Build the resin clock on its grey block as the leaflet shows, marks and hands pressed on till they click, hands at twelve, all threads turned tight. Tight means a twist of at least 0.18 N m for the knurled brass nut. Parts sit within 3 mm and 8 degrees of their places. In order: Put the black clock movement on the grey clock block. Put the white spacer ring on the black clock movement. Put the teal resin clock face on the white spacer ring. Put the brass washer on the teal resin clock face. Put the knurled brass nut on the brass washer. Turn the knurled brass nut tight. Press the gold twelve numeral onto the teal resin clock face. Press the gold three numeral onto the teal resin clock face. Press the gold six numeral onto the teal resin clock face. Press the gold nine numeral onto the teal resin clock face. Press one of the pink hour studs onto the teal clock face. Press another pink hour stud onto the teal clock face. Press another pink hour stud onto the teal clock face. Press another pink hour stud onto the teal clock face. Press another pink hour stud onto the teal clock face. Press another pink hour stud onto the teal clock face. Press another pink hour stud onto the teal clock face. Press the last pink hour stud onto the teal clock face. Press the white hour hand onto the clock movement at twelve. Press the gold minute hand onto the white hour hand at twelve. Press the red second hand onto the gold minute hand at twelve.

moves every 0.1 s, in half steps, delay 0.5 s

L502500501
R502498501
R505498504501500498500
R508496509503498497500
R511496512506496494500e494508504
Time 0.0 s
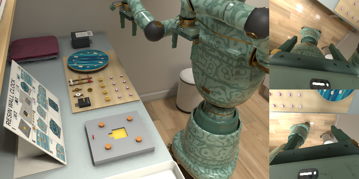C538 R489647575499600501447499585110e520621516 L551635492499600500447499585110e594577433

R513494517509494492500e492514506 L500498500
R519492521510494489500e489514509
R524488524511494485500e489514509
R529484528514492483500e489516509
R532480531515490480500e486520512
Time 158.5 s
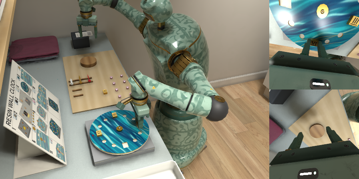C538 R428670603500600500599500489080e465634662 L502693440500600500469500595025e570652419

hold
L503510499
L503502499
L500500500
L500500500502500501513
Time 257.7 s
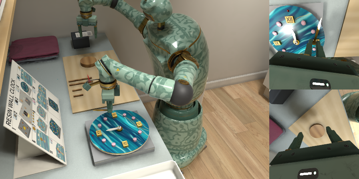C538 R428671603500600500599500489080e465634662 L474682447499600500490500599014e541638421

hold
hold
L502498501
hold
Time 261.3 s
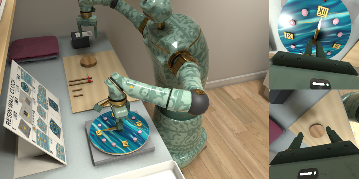C538 R428671603500600500599500489080e465634662 L481690433500600500469500595014e552645419

L491456520500502500504
L484462537500516500500
L476478553500530500500
L470492568500534500500
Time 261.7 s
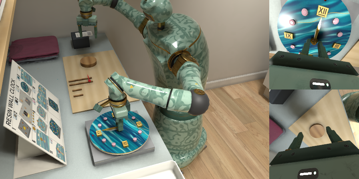C538 R428670603500600500599500489080e465634662 L481690434500600500469500595027e552645419

L465498577500536500500
L466498580500536500500
L466498580502536501500
L464500579502536501500
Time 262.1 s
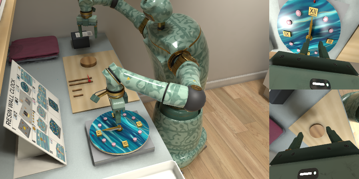C538 R428670603500600500599500489080e465634662 L478682441500600500480500598031e546640420

L464500579500536500500
L463498580500536500500
L465498581502536501500
L466500580502534501500
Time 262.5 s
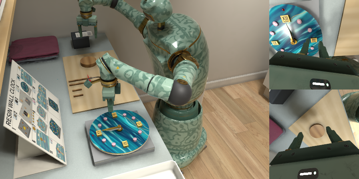C538 R428670603500600500599500489080e465634662 L471682457500600499504501600031e536637423

L463500580502534501500
L463498580502536501500
L464498579502536501500
L464498579502536501500
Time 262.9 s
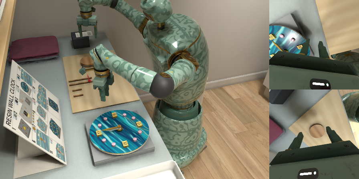C538 R428671603500600500599500489080e465634662 L462682477500600499535500594031e518634431

L464500579499536502500
L463500580499536502500
L464498579502534501500
L463498580502536501500
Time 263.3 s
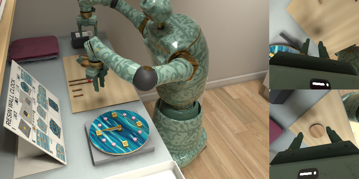C538 R428670603500600500599500489080e465634662 L454682494501600500559500581031e504634442

L463500580501536503500
L466504575501536503500
L470512568502534501500
L475536555500526500500
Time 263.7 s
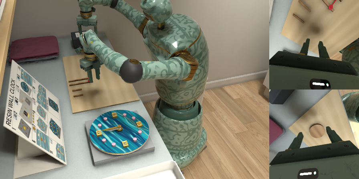C538 R428671603500600500599500489080e465634662 L447682510501600499576500564031e495635453

L481558542499516502500
L488562521501508503500
L496552502
L501530498
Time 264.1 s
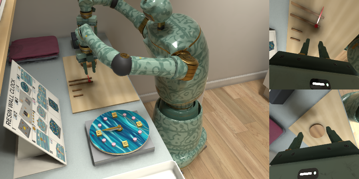C538 R428671603500600500599500489080e465634662 L439683527501600500591499541031e485637469

hold
hold
L501498498
hold
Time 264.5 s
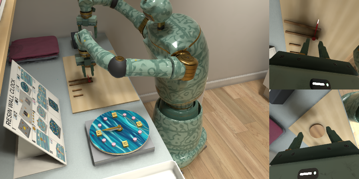C538 R428671603500600500599500489080e465634662 L436696535501600500595500531031e481648478

hold
L501510498
L501520498
L501522498
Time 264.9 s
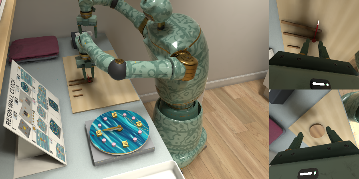C538 R428670603500600500599500489080e465634662 L436697535500600500595500531031e481649478

L501518498
L503512499
hold
hold
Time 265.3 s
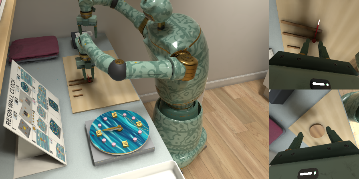C538 R428671603500600500599500489080e465634662 L436700535500600500595500531031e481650478

L500498500500498500469
hold
hold
hold
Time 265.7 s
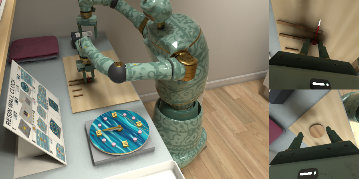C538 R428671603500600500599500489080e465634662 L436702534500600500595500531031e481652477

L503494499
L503470499
L501442498
L506420490
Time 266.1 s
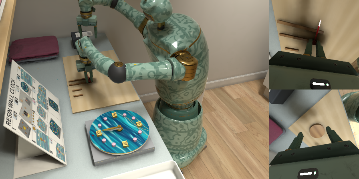C538 R428671603500600500599500489080e465634662 L435702534500600500595500532014e481652477

L511414476500496500500
L519436458500482500500
L528466443498470499500
L535486428499464497500e531486430
L539496421501462498500e538492422
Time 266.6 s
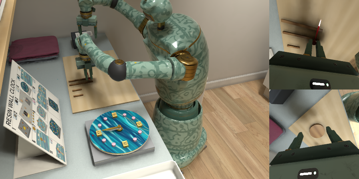C538 R428671603500600500599500489080e465634662 L436696534500600500595500532014e481648477

L540500419501462498500
L541500417498462499500
L540500419498464499500
L538500418499464497500
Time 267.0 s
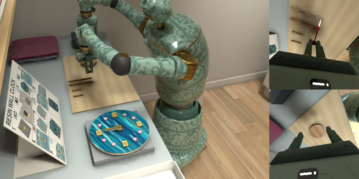C538 R428671603500600500599500489080e465634662 L440683526499600500590501543014e485637470

L538500418499464497500
L540500419500464500500
L540500419500462500500
L541500417499462497500
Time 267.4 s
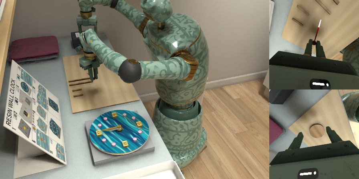C538 R428670603500600500599500489080e465634662 L448682508499600500574501567014e495635453

L540500419499464497500
L538500418498464499500
L538500418498464499500
L540500419498462499500
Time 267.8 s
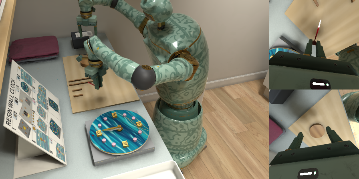C538 R428671603500600500599500489080e465634662 L457682488499600500551500586014e512634436

L539500421498464499500
L538500418500464500500
L539500416500462500500
L539500421498464499500
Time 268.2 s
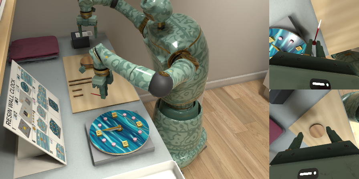C538 R428671603500600500599500489080e465634662 L465682470500600500525500597014e526635427

L534502429498464499500
L529504438498466499500
L522514453498478499500
L515520470498492499500
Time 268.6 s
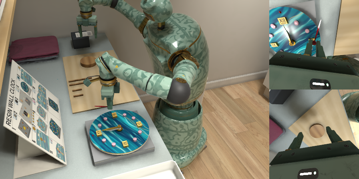C538 R428671603500600500599500489080e465634662 L472682454500600500501500600014e537637423

L509514484
hold
L502500501500500500500
hold
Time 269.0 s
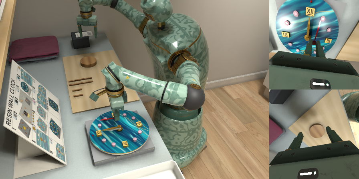C538 R428670603500600500599500489080e465634662 L480683437500600500471500596014e550641419

hold
hold
hold
L503502502
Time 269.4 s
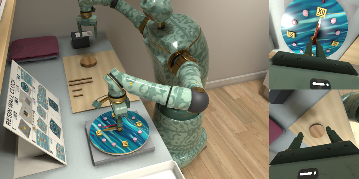C538 R428670603500600500599500489080e465633662 L481686434500600500470500595014e551643419

L504504500
L503504499
L500502500
L497502501
L500504500
L502504501
L502504501
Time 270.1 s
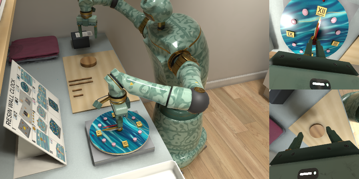C538 R428671603500600500599500489080e465633662 L481686434500600500470500595014e552643419

hold
hold
L502502501
L502506501
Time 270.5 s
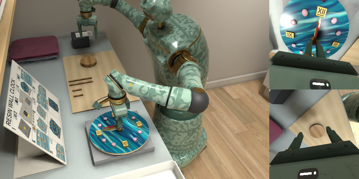C538 R428671603500600500599500489080e465633662 L481688434500600500470500595014e552643419

L502508501
L502512501
L502516501
L502518501
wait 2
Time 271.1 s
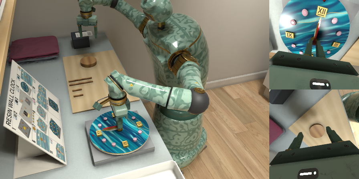C538 R428670603500600500599500489080e465633662 L481688434500600500470500595014e552644419

L502508497
L503502495
L503500495500498500500
L503500495500498500513
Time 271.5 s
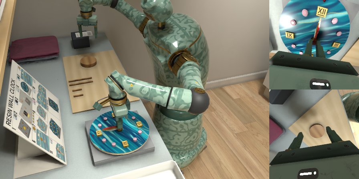C538 R428670604500600500599500489080e465633662 L481688433499600499470501595014e552644419

hold
L502500497498500499500
hold
L501492503
